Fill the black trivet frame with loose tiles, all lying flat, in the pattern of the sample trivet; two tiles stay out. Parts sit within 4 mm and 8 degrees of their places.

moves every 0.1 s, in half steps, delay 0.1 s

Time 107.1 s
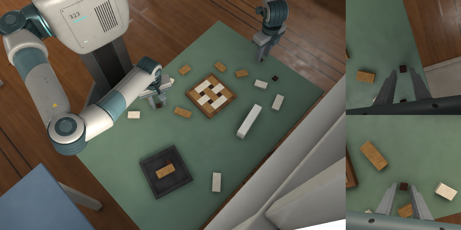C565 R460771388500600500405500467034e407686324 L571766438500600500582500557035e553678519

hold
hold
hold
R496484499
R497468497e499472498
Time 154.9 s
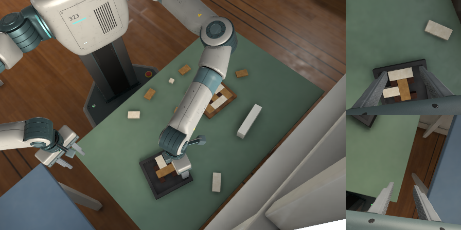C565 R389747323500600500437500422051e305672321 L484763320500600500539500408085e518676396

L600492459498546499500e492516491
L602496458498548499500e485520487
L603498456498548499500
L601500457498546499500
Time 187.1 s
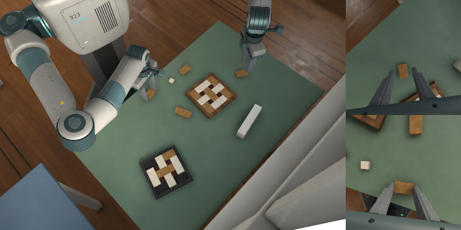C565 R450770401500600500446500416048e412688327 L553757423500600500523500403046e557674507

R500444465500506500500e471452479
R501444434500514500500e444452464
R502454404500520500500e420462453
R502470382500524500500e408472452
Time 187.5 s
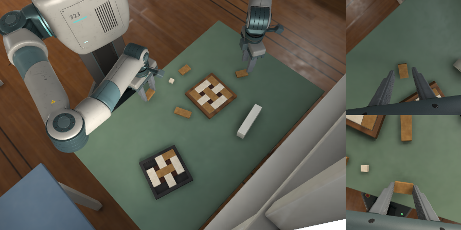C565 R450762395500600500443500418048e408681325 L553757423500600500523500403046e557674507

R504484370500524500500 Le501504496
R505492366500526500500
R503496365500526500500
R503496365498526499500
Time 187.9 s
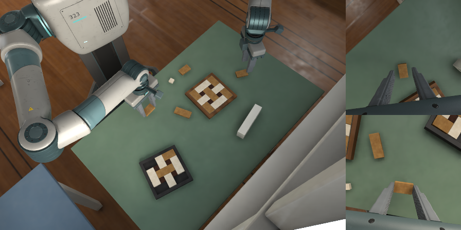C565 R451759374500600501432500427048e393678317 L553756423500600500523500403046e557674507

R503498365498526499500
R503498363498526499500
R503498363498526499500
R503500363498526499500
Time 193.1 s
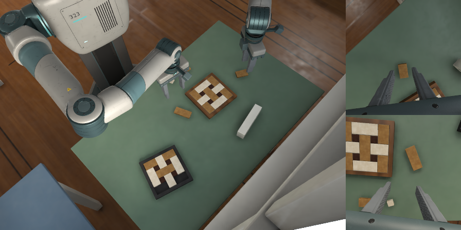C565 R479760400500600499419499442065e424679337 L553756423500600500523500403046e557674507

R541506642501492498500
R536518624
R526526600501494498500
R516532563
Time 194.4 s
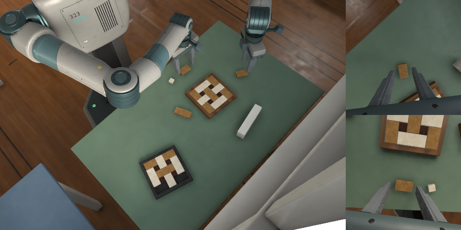C565 R488767431500600500422500437065e443685360 L553756423500600500523500403046e557674506

R496520499
R496518499500502500500
hold
hold
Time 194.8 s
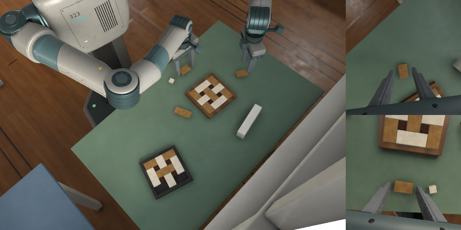C565 R488770430500600500422500437065e443686360 L553756423500600500523500403046e557674506

hold
hold
R498498501500500500477
hold
hold
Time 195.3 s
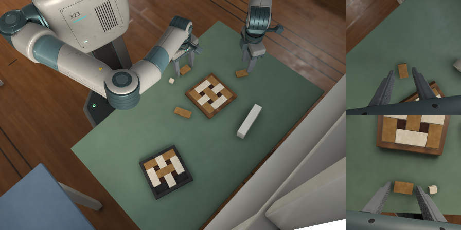C565 R488770430500600500422500438049e443687360 L553756423500600500523500403046e557674506

hold
R498492499
R498478499
R497456489
R491438466
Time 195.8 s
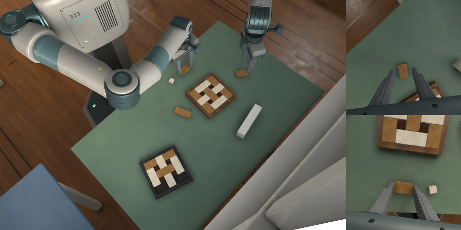C565 R488769430500600500422500438048e443686360 L553756423500600500523500403046e557674506

R487434431500502500500
R480446398500504500500
R475464374500506500500
R473480360500506500500
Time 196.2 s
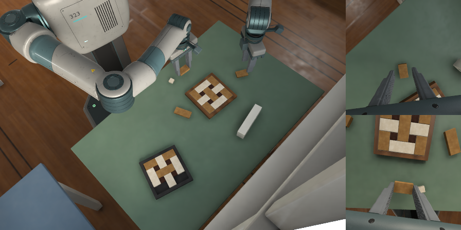C565 R486760422500600500421500438048e438680352 L553756423500600500523499403046e557674506

R472490356500508500500
R473496354
R472498356499506502500
R472498356499506502500
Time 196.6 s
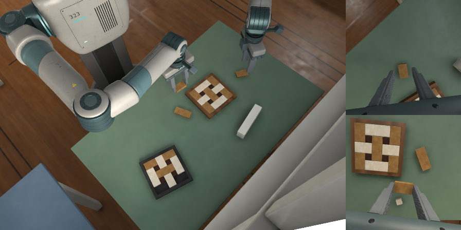C565 R482758399500600501419501441048e425678337 L553756423500600500523500403046e557674507

R473498354498508499500
R471498353498508499500
R471498353498508499500
R473498354
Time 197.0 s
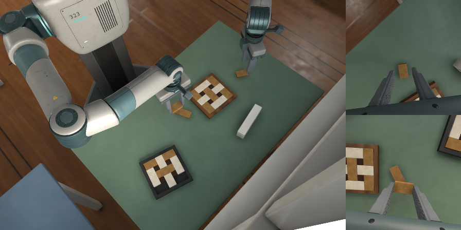C565 R478758372500600500417500445048e406678324 L553756423500600500523500403046e557674507

R473498354500506500500
R472498356500506500500
R472498356498508499500
R472498356498508499500
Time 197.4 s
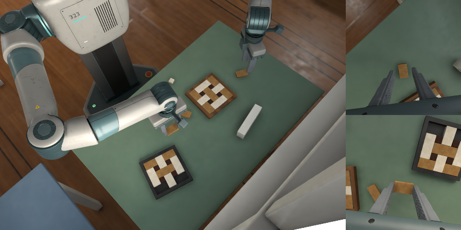C565 R474758349500600501415500447048e394679317 L553756423500600500523500403046e557674507

R473498354
R471498353498506499500
R471500353498506499500
R471504353498508499500
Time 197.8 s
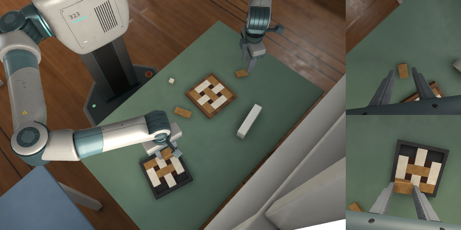C565 R470758328500600501413500450048e387679315 L553756423500600500523500403046e557674507

R473512367
R478524387498506499500
R484532422
R490534455
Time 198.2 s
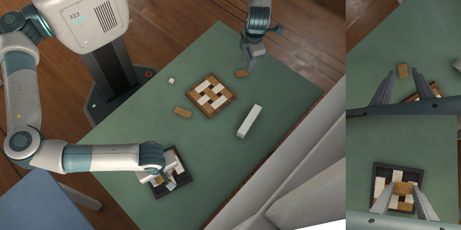C565 R466760306500600501412501453048e382681313 L553756423500600500523500403046e557674507

R495526482
hold
hold
hold
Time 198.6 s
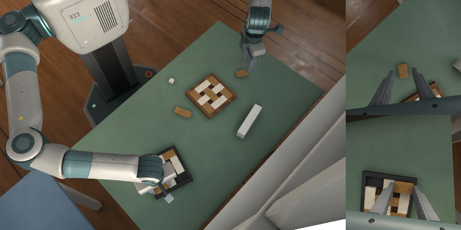C565 R465765300500600500411500454048e382684313 L553756423500600500523500403046e557674507

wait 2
R498500501
R498504501
R498506501500502500500
R498506501
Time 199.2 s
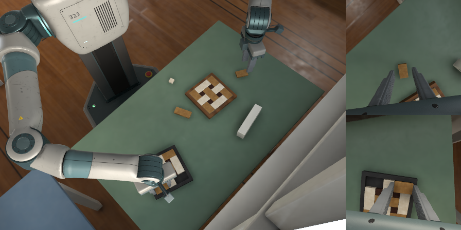C565 R465765300500600500411500454048e382684313 L553756423500600500523500403046e557674507

R499504504
R498504506500500500500
hold
R497502503
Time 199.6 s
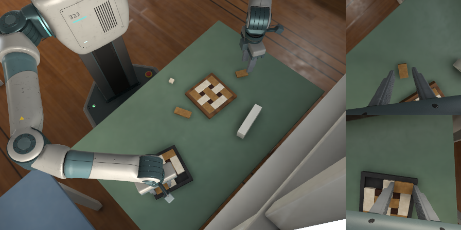C565 R465767301500600500411500455048e382685313 L553756423500600500523500403046e557674507

R498502501
R498502501
hold
R498500501
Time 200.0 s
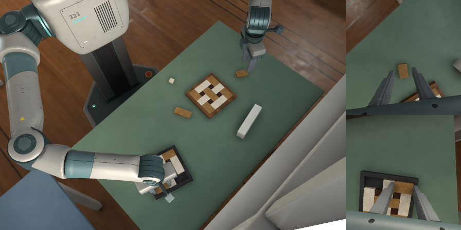C565 R465767301500600500411500455048e382685313 L553756423500600500523500403046e557674507

hold
hold
R498498499500500500510 L492512500
R498498499500500500509 L485526500
L479540500
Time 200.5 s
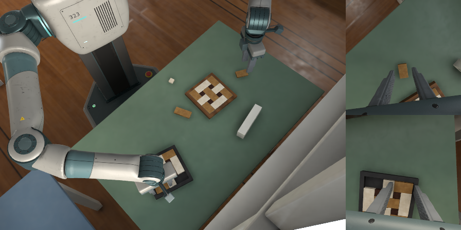C565 R465767301500600500411500455057e382685313 L552758423500600500523500403046e557674506

L478544498
R498498501 L482540499
R498496501 L488532498
R498484501 L494520500
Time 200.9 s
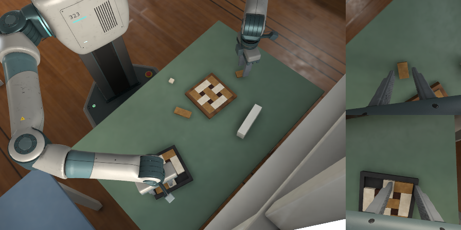C565 R465767301500600500411500455057e382685313 L550765422500600500523500403046e558676505

R492468500
R467454492
R435448480
R402448471e410466479 Le501500498
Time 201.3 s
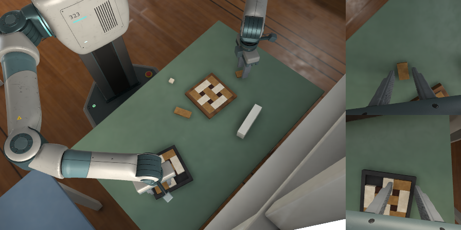C565 R463763300500600500411500455057e381683313 L549767422500600500523500403046e558677504

R380448462e393466480
R370452461e381466485
R366452460e378476490
R368454460e382480496
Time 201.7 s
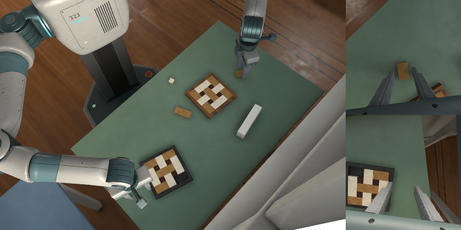C565 R445755294500600500411500455057e364678310 L549767422500600500523500403046e558677505

R374456462e391484501
R393464468e411484505
R415472477
R448482486
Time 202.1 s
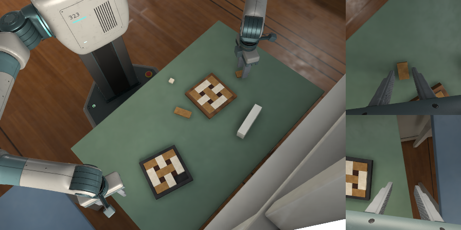C565 R426748288500600500411500455057e345674310 L549767422500600500523500403046e558677505

hold
hold
hold
hold
L498506501
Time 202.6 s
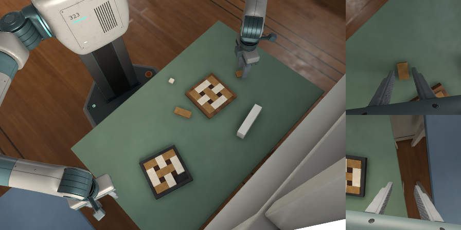C565 R421747287500600500411500455057e339673310 L549767422500600500523500403046e558677505

L498516501
L498522501
L499518502
L499512502
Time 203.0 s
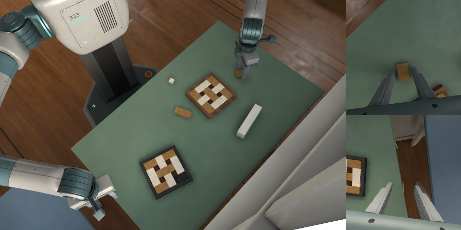C565 R421747287500600500411500455057e339673310 L549769422500600500523500403046e558678504

L499504502500500500500
hold
hold
L498498501500500500477
hold
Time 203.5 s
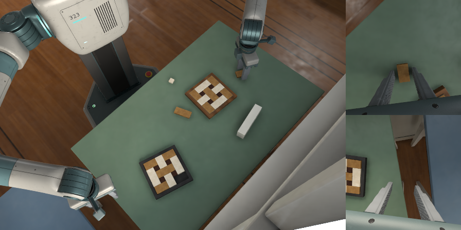C565 R421747287500600500411500455057e339673310 L549770422500600500523500403046e558678504

hold
hold
L498496499
L498484499
L497468497
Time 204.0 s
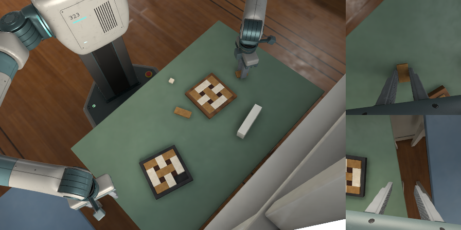C565 R421747287500600500411500455057e339673310 L549770422500600500523500403029e558678504

L487446481
L473432458500498500500e507470456
L455436426500496500500e511464414
L440452401502494501500e513460381
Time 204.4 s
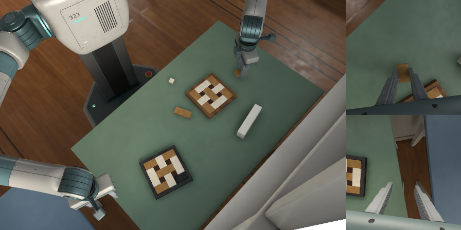C565 R421747287500600500411500455057e339673310 L547762419500600499524499403029e558676503

L430472385500492500500
R498498499 L424486377500492500500
L425492375498492499500
L423496375500492500500
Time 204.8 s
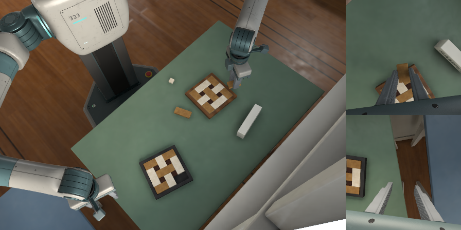C565 R421747287500600500411500455057e339673310 L537758400500600500527500404029e560670483

L423498375498492501500e480490352
L423498375498492501500
L423498375498492499500
L423498375498492499500
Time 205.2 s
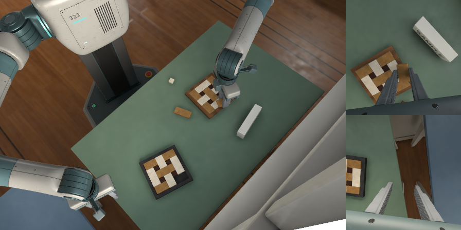C565 R421747287500600500411500455057e339673310 L525758380500600500532500405029e557669459

L425498375498492499500e448504359
L425498375498492499500e440500365
L425498375498492499500
L425498375498494499500
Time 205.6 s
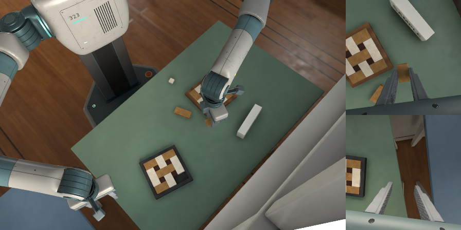C565 R421747287500600500411500455057e339673310 L511758357500600501537501407029e547668431

L425496375498492499500
L425498375498492501500e415514380
L427498376498492499500
L427498376498492499500
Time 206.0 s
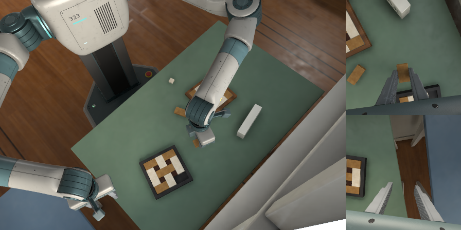C565 R421747287500600500411500455057e339673310 L500758339500600501540501408029e537670416

L427502376498492499500
L428508378
L437520396498494499500e392536415
L449530418e406538432
